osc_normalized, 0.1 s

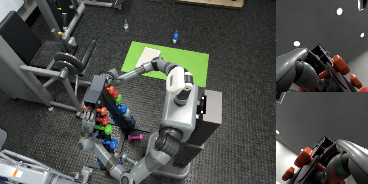R 537 -93 1170, 1 100 1, 1 -1 100, 17, tips 17 30 123, 25 63 125, 6 64 124, -14 64 121. L 541 78 1167, -1 -100 2, 0 -2 -100, 17, tips 17 -32 123, 25 -65 124, 6 -66 124, -14 -65 121. Base. Camera 129 503 2234, 15 -49 -86, -97 -22 -4

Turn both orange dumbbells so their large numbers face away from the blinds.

[0.003, -0.035, 0.041, 0.000, 0.000, 0.000, 0.96, 0.000, 0.000, 0.000, 0.000, 0.000, 0.000, 0.000, 0.000, 0.000, 0.000, 0.000, 0.000, 0.000, 0.031, 0.043, 0.000, 0.000, 0.000, 0.95, 0.000, 0.000, 0.000, 0.000, 0.000, 0.000, 0.000, 0.000, 0.000, 0.000, 0.000, 0.000, 0.000, 0.000, 0.000]
